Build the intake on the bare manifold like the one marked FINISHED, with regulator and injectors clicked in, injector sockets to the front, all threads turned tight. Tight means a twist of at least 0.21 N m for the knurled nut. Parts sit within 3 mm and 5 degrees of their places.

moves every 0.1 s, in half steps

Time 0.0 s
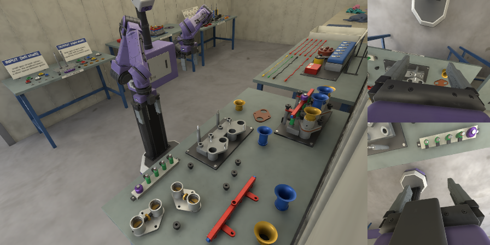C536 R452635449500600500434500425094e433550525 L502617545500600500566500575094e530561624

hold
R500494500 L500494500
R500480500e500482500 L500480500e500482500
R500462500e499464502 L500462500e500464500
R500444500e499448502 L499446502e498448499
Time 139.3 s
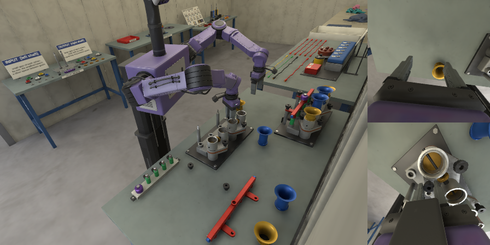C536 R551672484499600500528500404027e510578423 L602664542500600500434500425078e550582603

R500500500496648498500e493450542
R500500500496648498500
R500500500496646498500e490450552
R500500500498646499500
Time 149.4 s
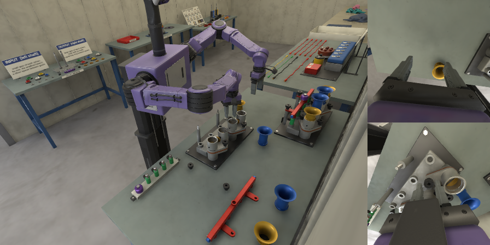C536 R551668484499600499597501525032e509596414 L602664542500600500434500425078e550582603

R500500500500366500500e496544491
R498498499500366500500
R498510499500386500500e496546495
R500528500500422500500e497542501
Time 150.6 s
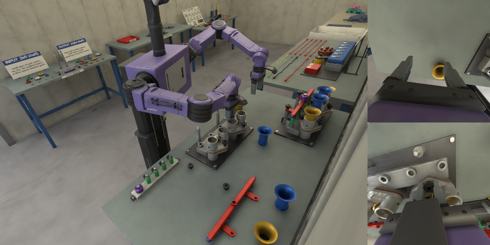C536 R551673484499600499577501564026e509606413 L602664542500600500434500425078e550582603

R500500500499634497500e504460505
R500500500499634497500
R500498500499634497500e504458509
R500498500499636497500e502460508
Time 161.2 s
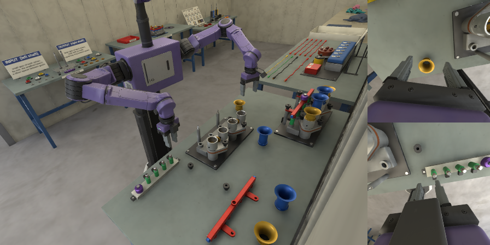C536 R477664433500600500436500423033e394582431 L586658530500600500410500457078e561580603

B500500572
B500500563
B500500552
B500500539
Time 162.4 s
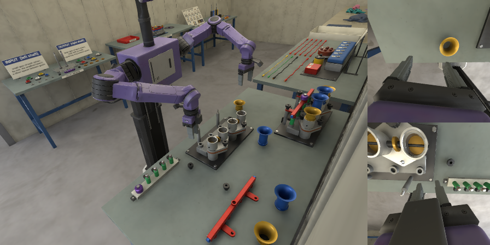C536 R500664444500600499453500412033e422582425 L587657560500600500420500439078e547580630

hold
R499502497500496500500
R495508488500480500500
R493516476500458500500
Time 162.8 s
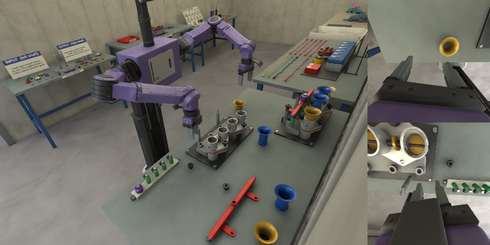C536 R500664443500600499456500410033e422582425 L587657560500600500420500439078e547580630

R488528459500430500500
R485538444500408500511e476542489
R482546436500394500500e472548489
R482550433500388500500e475548491
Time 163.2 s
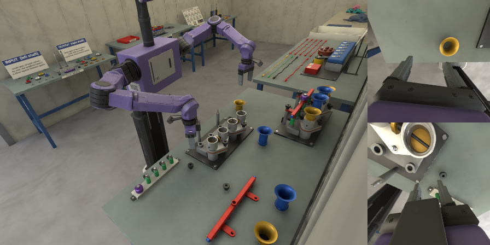C536 R497671434501600500511500401044e418588423 L587657560500600500420500439078e547580630

R482554433499386502500e481542494
R481556438499390502500e484538496
R485556448498410499500e490536497
R489552462498432499500e496528498
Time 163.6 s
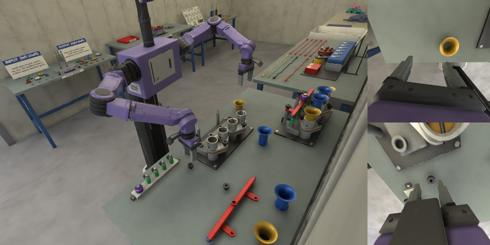C536 R494681423500600500567500425044e416596422 L587657560500600500420500439078e547580630

R494536478498462499500e498518499
R499518490500482500500e498512499
Re500506500
R500498500
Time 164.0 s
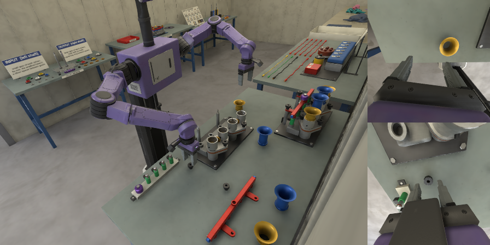C536 R493684421500600500575500434044e415598422 L587657560500600500420500439078e547580630

hold
R499502502
R499514502
R499528502498500499500
R499538502
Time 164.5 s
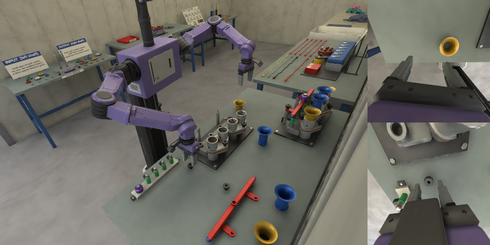C536 R493686422500600500575500434044e416599422 L587657560500600500420500439078e547580630

R500542500
R500532500
R500520500
hold
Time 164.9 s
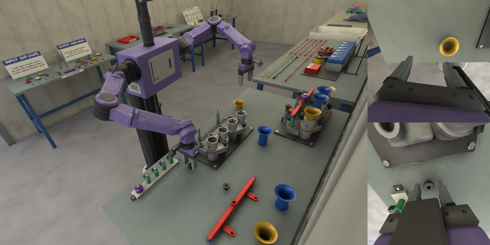C536 R493692422500600499575500434044e417601422 L587657560500600500420500439078e547580630

R500502500
hold
R500500500500500500460
R500500500500500500460
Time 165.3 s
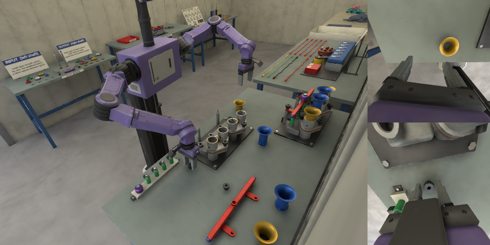C536 R493693422500600499575499434026e418601422 L587657560500600500420500439078e547580630

R500500500500500500474
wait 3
R500490500
R500476504500498500500
R499454522500482500500
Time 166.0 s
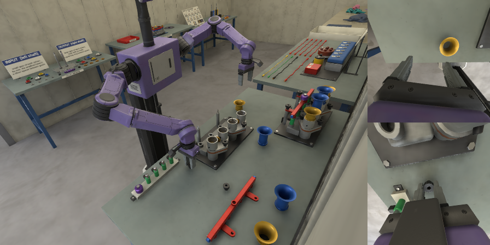C536 R493691422500600499575499434026e417600422 L587657560500600500420500439078e547580630

R498438546500460500500
R501426578500426500500e488478501
R508424598502400501500e502484501
R524430602501382503500e524486502
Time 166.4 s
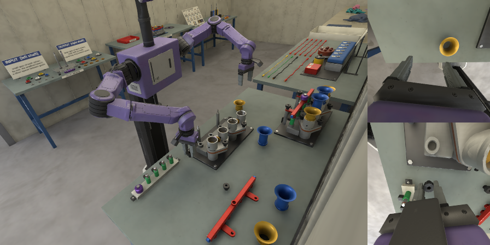C536 R494679433501600499594499466026e415596422 L587657560500600500420500439078e547580630

R540438594501376503500e544484503
R558448577500374500500e562488507
R574454561500374500500e574492511
R592462541501376498500e589504516
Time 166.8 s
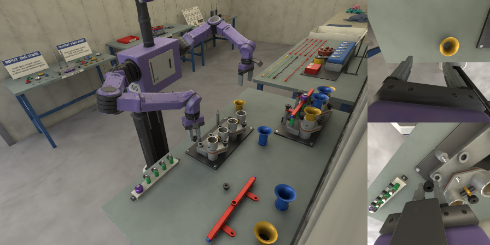C536 R503669447500600500592500539026e425594423 L587657560500600500420500439078e547580630

R601472528500382500500e595514522
R595486513501402498500
R575500504501428498500
R546506500501458498500
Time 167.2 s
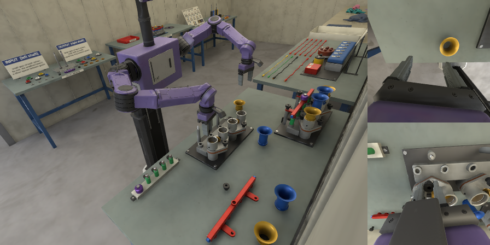C536 R519666451500600501552500586026e439597427 L587657560500600500420500439078e547580630

R520506497
hold
hold
hold
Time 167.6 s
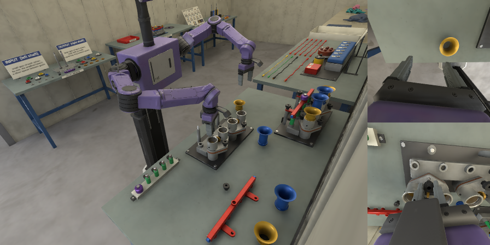C536 R521667450500600501544499590026e442597427 L587657560500600500420500439078e547580630

hold
R500504500
R497506501
R497510501
R497512501
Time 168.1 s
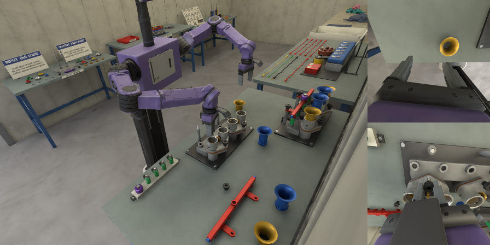C536 R521668451500600501545499590026e441598427 L587657560500600500420500439078e547580630

R500514500
R500514500
R500514500
R500514500
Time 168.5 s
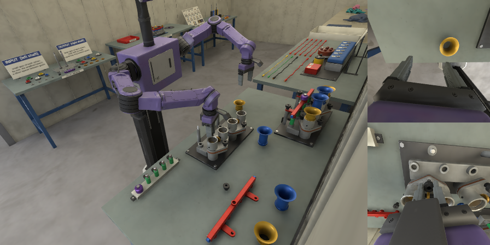C536 R521670450500600501545499590025e442599428 L587657560500600500420500439078e547580630

R500514500
R500510500
hold
hold
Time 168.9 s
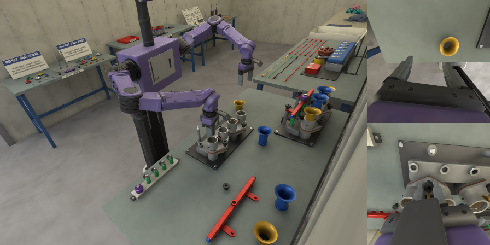C536 R521672450500600501545499589025e442599428 L587657560500600500420500439078e547580630

R498504499500548500500e502498501
R498504499500596500500
R500504500500632500500
R500504500500640500500e509474505
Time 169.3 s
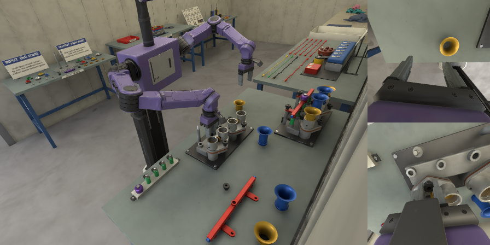C536 R521672450501600500578499562025e442597428 L587657560500600500420500439078e547580630

R500504500502642501500
R500504500502644501500e504474505
R500504500502644501500
R500504500502644501500e510474507
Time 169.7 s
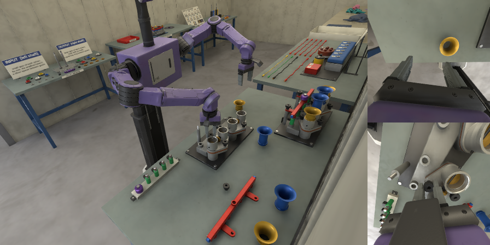C536 R521672450501600500598499482025e444592429 L587657560500600500420500439078e547580630

R500504500502644501500
R500504500502644501500e509472509
R500504500502644501500
R500504500502644501500e509470512
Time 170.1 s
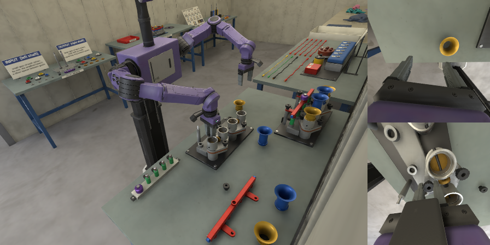C536 R521672450501600500551499414025e445586431 L587657560500600500420500439078e547580630

R500504500503644499500
R500504500503644499500e510466515
R500504500503642499500
R500504500502642501500e516466520
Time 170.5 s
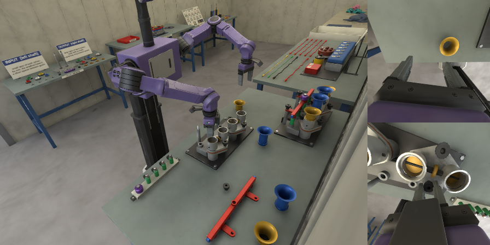C536 R521672451501600500468500405025e447580433 L587657560500600500420500439078e547580630

R500504500502642501500
R500504500502644501500e516466525
R501504498503644499500
R501502498503644499500e518464530
